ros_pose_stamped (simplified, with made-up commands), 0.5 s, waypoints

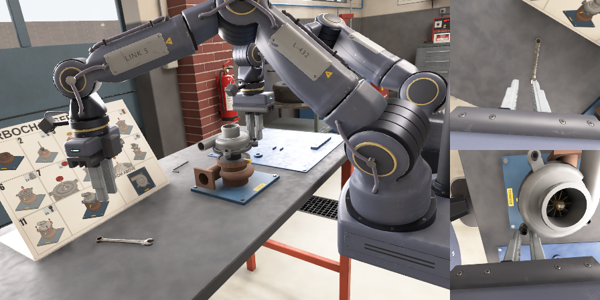R 436 45 137, 0 0 -100, 100 3 0, 14. L 509 480 138, 0 -1 -100, 43 -90 1, 22. Base. Camera -55 775 394, 61 -73 -32, -78 -61 -10
right_pose: {position: {x: 0.4356, y: 0.0450, z: 0.1370}, orientation: {x: -0.695, y: -0.719, z: 0.001, w: 0.002}}
right_gripper: {position: 0.0137}
left_pose: {position: {x: 0.5093, y: 0.4801, z: 0.1383}, orientation: {x: 0.975, y: 0.222, z: 0.000, w: 0.003}}
left_gripper: {position: 0.0219}
base: {forward: 0.0000, left: 0.0000, turn_left: 0.000}

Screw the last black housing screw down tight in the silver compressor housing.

right_pose: {position: {x: 0.4307, y: 0.0467, z: 0.1373}, orientation: {x: -0.904, y: -0.428, z: 0.002, w: 0.002}}
right_gripper: {position: 0.0067}
left_pose: {position: {x: 0.5090, y: 0.4804, z: 0.1383}, orientation: {x: 0.975, y: 0.222, z: 0.000, w: 0.003}}
base: {forward: 0.0000, left: -0.0002, turn_left: 0.000}
